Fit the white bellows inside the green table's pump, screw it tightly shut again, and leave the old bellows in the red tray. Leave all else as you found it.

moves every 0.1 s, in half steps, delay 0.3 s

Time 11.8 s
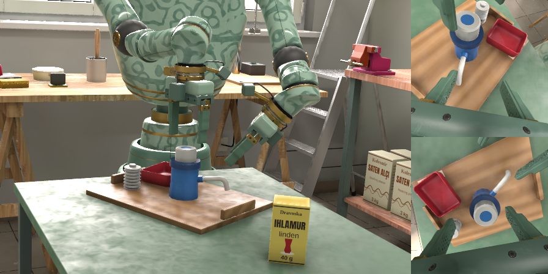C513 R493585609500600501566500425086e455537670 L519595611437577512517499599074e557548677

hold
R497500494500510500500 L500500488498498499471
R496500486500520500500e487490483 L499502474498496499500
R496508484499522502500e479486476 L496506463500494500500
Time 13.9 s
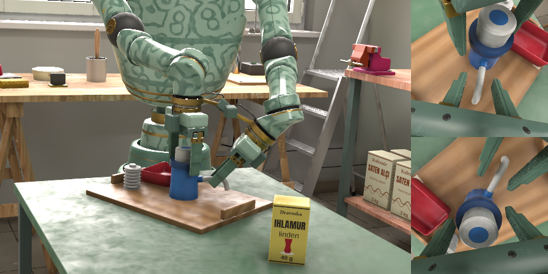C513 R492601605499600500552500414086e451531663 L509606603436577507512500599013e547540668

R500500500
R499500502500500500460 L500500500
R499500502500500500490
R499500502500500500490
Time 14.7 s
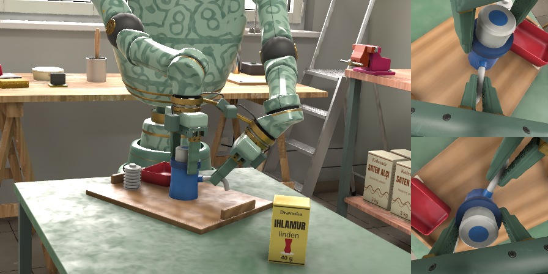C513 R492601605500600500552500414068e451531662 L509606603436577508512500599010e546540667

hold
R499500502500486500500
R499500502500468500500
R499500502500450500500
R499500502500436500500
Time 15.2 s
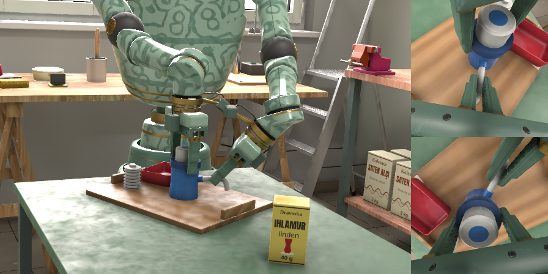C513 R492601605500600500555500416068e451531662 L509606603436577508512500599010e547540668

R499500502500428500500
R499500502500430500500
R498500503500444500500
R498500503500460500500
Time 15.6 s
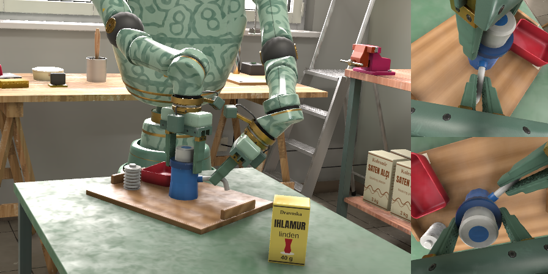C513 R492601605500600500585500448068e451530662 L509606603436577508513500599010e546540668

R498500503500478500500 L504500498
hold
hold
R497500501501478498500
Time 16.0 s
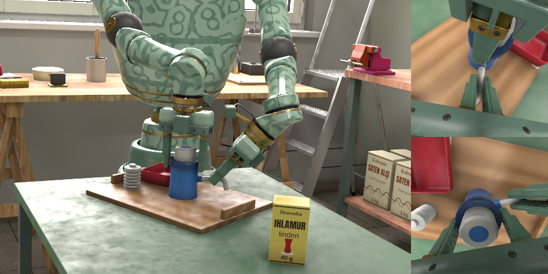C513 R492601605499600500597501476068e451530662 L509606604436577508513501599010e546540668

R497500501501454498500
R496500502500430500500
R496500502500410500500
R495500501500404500500
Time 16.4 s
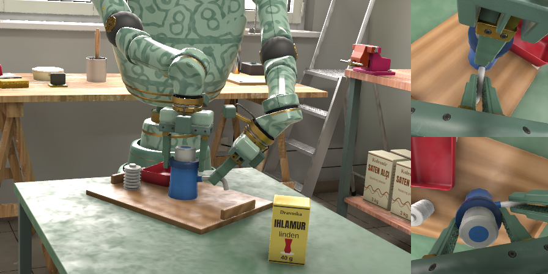C513 R493601605500600500600500493068e451530662 L509606604437577508513500599010e546540667

R493500500500402500500
R493500500500404500500
R491500499500404500500e486496492
R491500499502402501500e486494492
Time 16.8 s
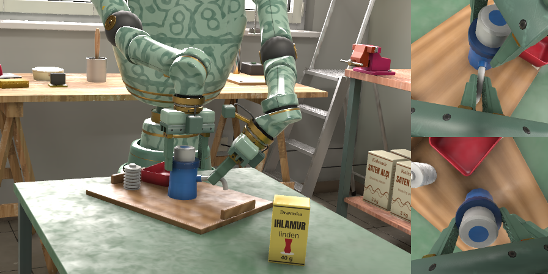C513 R493601605500600499580501560068e450530661 L509606604437577508513500599010e546540667

R490500501502402501500e491498495
R491500499501404503500
R489500498499404502500
R488500497499402502500
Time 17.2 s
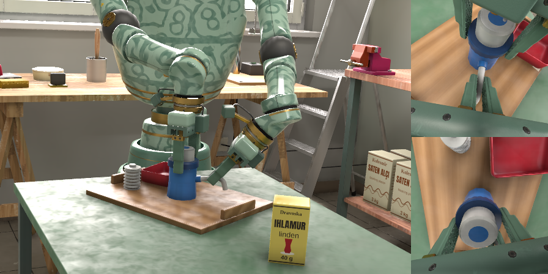C513 R493601606501600500518500598068e449529660 L508606603436577508512500599010e546540667

R488500497499404502500
R489500496499404502500
R490500497498404503500
R490500497498404503500
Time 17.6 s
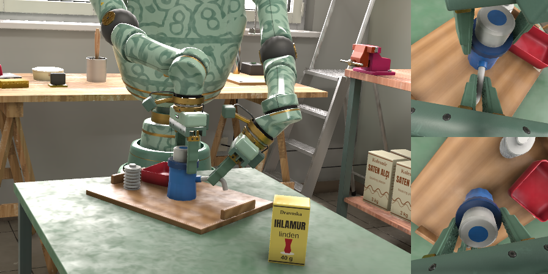C513 R493601606501600500448500585068e448529660 L508606603436577507511500599010e546540667

R490500497499402502500
R491500495497402501500
R493500496497404501500
R493500496497404501500
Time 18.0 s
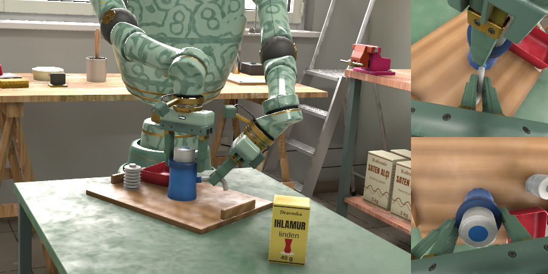C513 R493601606500600501404500527068e448528659 L509606603436577506510500599010e546540668

R496500495497406501500
R496500495497422501500
R498500496497446501500
R498500496498472499500
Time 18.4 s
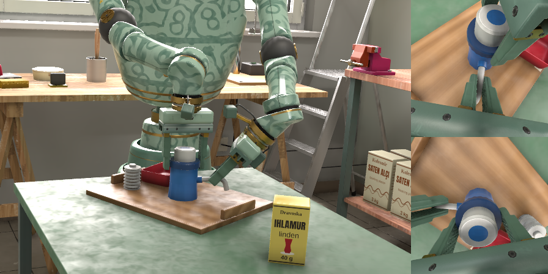C513 R492601606500600501410500456068e447528659 L509606603436577506510501600010e546540668

R498500496498490499518
hold
hold
hold
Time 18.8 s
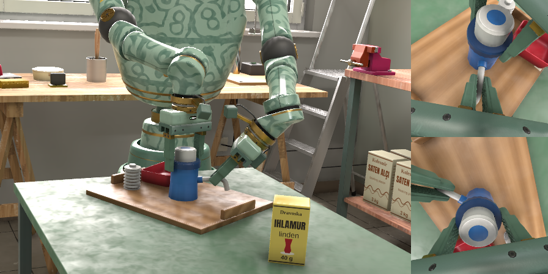C513 R492601605500600501424500435085e447528658 L509606603436577506511501599010e546540668

R499498502500504500500
R501498503500522500500
R502500501500546500500e498496496
R500500500500574500500
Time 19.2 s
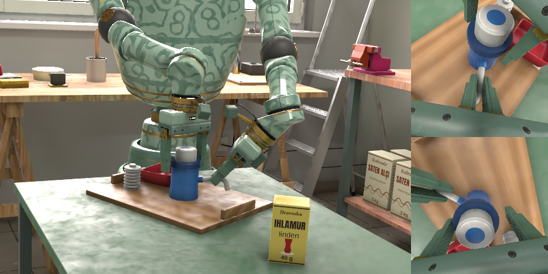C513 R492601605500600500424500435086e446528658 L510606603436577507511501599010e547540667

R498498499500594500500
R501498503500604500500
R501498503500606500500
R500500500500606500500
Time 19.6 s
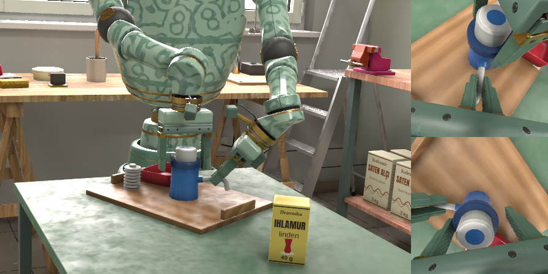C513 R492601605500600500401500483086e446528658 L510606603436577507511501599010e547540668

R500500500500606500500
R499498502500606500500
R499498502500604500500
R501500503500604500500
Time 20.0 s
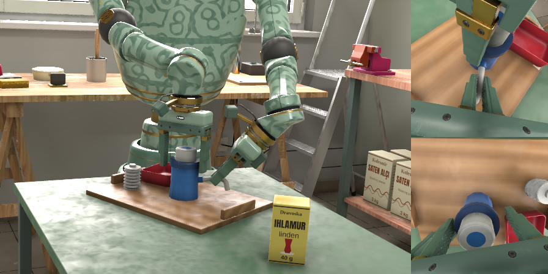C513 R492601605500600500420500560086e447529659 L510606603436576507511501599010e547540668

R502500501500606500500
R502498501500606500500
R500498500500604500500
R499500502500604500500
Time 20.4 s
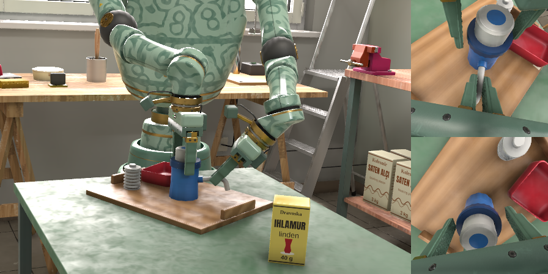C513 R492601605500600500489500599086e448530660 L510606603436577507511501599010e547540668

R499500502500606500500
R500498500500606500500e500498500
R502498501500606500500
R499498502500606500500
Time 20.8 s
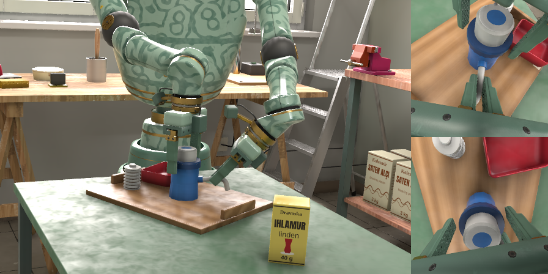C513 R492601605500600500564500577086e449530661 L510606603436577507511501599010e547540668

R501500503501604498500
R500500500500606500500
R500500500500606500500
R500498500500606500500
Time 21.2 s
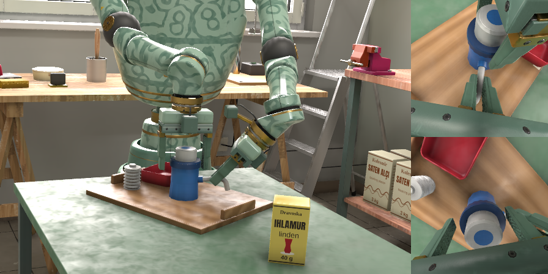C513 R492601605500600500600500496086e449531661 L510606603436577507511501599010e547540668

R501498503500602500500
R501500503500582500500
R500500500500560500500
R500498500500532500500
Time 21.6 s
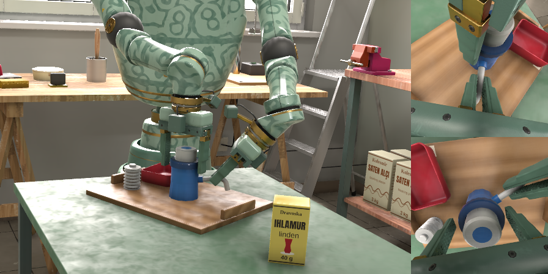C513 R492601605500600500573500432086e451531662 L510606603436577507511501599010e547540668

hold
hold
hold
R499500502498500499460
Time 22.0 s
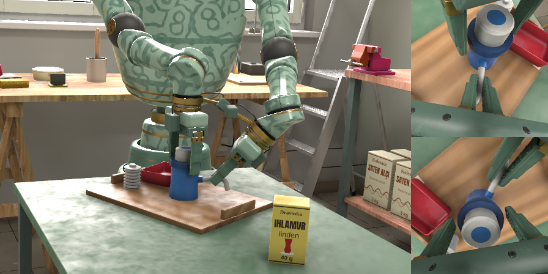C513 R492601605500600501551501414086e452531663 L510606603436577507511501599010e547540668

R499500502498500499460
R500498500500500500460
R499500502502500501490
R499500502499500502490
R497500501499500502490
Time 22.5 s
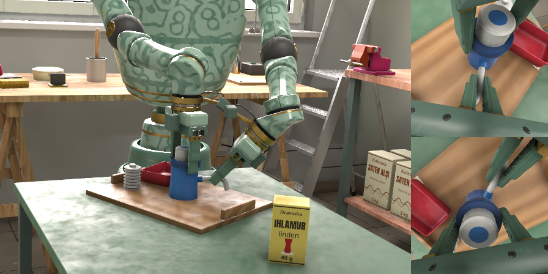C513 R492601605500600500551500414068e451532663 L509606603436576507512500599010e546540667

hold
hold
hold
hold
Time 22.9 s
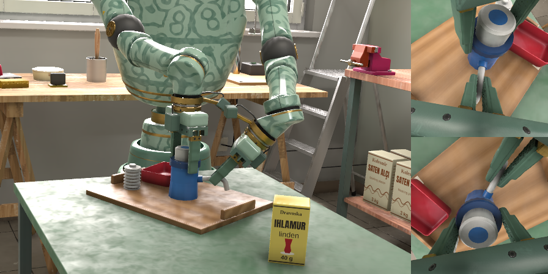C513 R492601605500600500551500414068e451531663 L509606603436576507512500599010e546540667

R499500502499478502500
R497500501499450502500
R497500501499424502500
R497500501499404502500
R497500501499396502500e491494492
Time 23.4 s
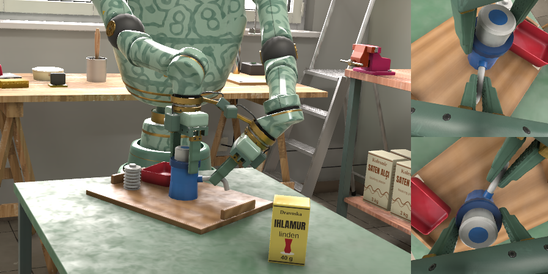C513 R492601605500600500561500421068e451532663 L509606603436576507512500599010e546540667

R497500501499394502500
R496500502500394500500
R495500501500392500500
R496500500500392500500
